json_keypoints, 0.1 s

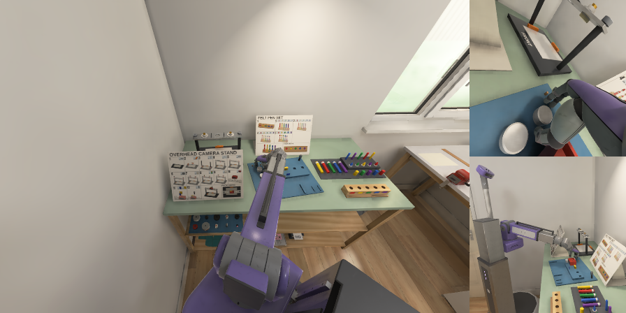R 370 -564 851, 1 0 -100, 99 -17 1, 50, tips 15 15 122, 24 80 123, 6 80 123, -9 31 79, -18 32 70. Base. Head -49 44. Camera 10 107 1668, 48 -54 -69, -75 -66 0
{"arm": {"points": [369.4, -564.0, 970.6, 335.9, -557.9, 850.4, 404.6, -569.8, 850.8], "thumb": [14.7, 15.2, 121.9], "index": [23.5, 80.1, 123.1], "middle": [6.2, 79.7, 122.6], "ring": [-8.6, 31.4, 78.7], "little": [-18.1, 32.2, 70.5]}, "base": [0.0, 0.0, 0.000], "head": [-0.847, 0.759]}

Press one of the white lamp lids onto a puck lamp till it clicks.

{"arm": {"points": [369.4, -563.7, 970.7, 339.2, -558.3, 850.5, 401.0, -568.9, 850.8], "thumb": [14.7, 19.7, 121.9], "index": [23.5, 76.6, 123.0], "middle": [6.2, 76.2, 122.6], "ring": [-8.6, 31.2, 78.4], "little": [-18.3, 32.6, 70.1]}, "base": [-0.2, -0.2, 0.000]}
